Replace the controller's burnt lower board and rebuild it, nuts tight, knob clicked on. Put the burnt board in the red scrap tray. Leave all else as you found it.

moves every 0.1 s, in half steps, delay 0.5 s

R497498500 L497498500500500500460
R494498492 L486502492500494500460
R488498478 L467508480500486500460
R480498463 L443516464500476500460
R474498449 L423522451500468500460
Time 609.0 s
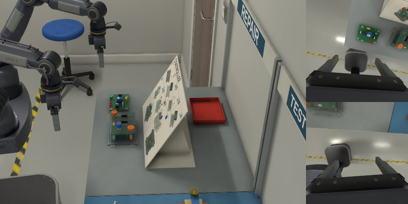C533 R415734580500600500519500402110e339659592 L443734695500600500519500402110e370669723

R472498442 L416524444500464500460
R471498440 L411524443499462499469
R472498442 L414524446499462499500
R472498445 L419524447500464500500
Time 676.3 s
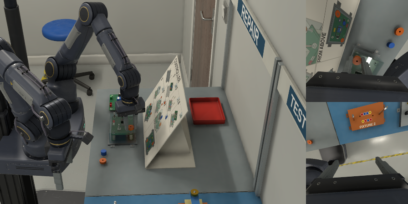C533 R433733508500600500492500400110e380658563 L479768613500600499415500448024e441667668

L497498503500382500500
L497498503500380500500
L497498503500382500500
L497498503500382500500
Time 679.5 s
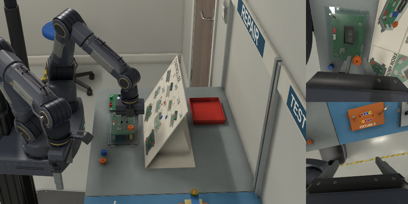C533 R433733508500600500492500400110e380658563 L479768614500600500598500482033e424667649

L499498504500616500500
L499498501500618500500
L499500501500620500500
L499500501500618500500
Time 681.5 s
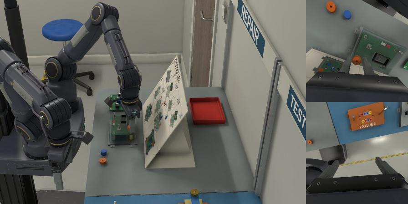C533 R433733508500600500492500400110e380658563 L479768614500600500487500599033e454675679

L499500501500554500482
L499500501500526500500
hold
L497498503
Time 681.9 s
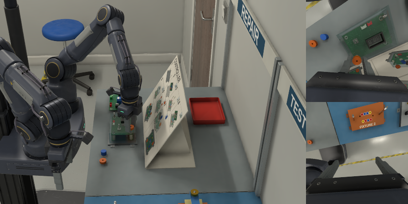C533 R433733508500600500492500400110e380658563 L479768613500600500568500573033e460679683

hold
hold
L497498503500452500500
L497498503500402500500
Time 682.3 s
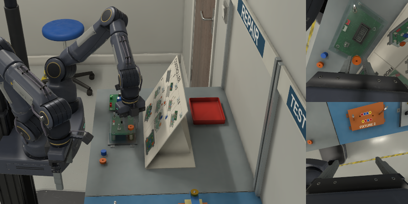C533 R433733508500600500492500400110e380658563 L479768613500600500589500545026e461681684

L497498503500382500500
L497498503500382500500
L497498503500380500500
L497498503500382500500
L497498503500384500500
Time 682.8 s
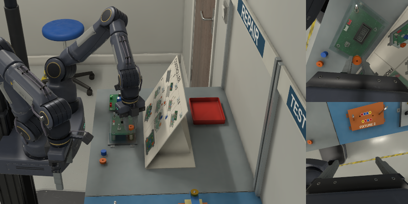C533 R433733508500600500492500400110e380658563 L479768613500600500568500574025e459679683

L497498503500380500500
L497498503500382500500
L497498503500380500500
L497498503500382500500
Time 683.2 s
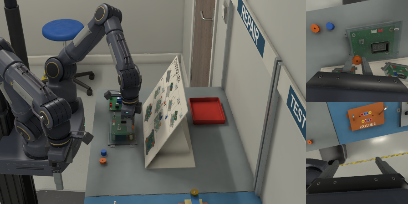C533 R433733508500600500492500400110e380658563 L479768613500600500487500599025e454674679

L499498501500380500500
L499498501500382500500
L499498501500382500500
L499498501500382500500e468490470
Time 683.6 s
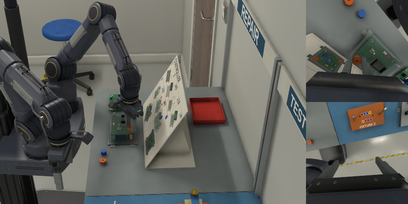C533 R433733508500600500492500400110e380658563 L479768613500600500422500562025e448670674

L499498501500380500500
L499498501500380500500
L497498503500384500500
L499498504500384500500
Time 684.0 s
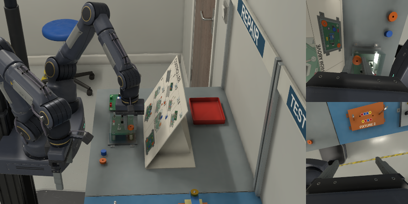C533 R433733508500600500492500400110e380658563 L479768613500600500402500479025e442668669

L499498504500382500500
L499498504500384500500
L499498504500382500500
L499496504500380500500
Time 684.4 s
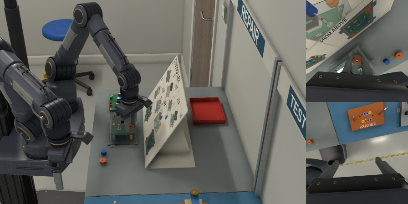C533 R433733508500600500492500400110e380658563 L479768613500600500464500407025e436666662

L499496504500380500500
L499496504500384500500e464506459
L499496501500382500500
L499498501501382499500
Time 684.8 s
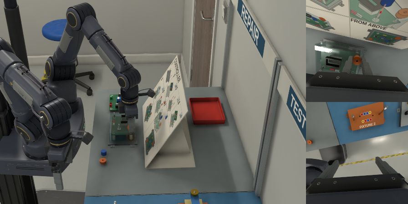C533 R433733508500600500492500400110e380658563 L479768613500600500548500412025e430666656

L497498503500380500500
L497498503500384500500
L499498501500388500500
L499498501500414500500
